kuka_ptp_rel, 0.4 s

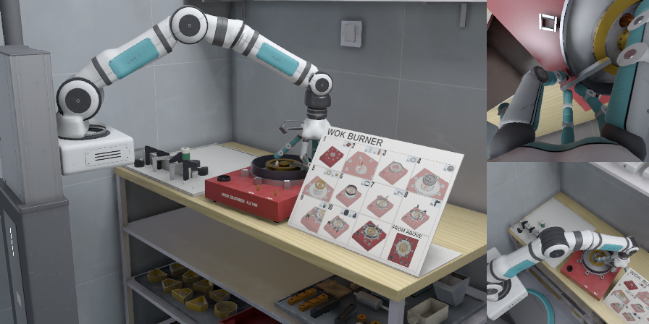R joints 25 51 69 1 62 -39, 662 -279 124, -2 2 -100, 97 23 -2, 25, tips 0 -21 147, 113 -37 129, 11 17 146, -12 16 147, -113 -37 129. Torso joints 688. Base. Camera -443 -1584 626, 53 80 -28, 84 -55 -1

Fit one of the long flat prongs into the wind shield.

PTP_REL {A1 -0.77, A2 -4.32, A3 3.08, A4 0.08, A5 1.28, A6 2.27}
GRIP(25.4)
SET_middle({middle_x -0.4, middle_y -1.2, middle_z 0.1})
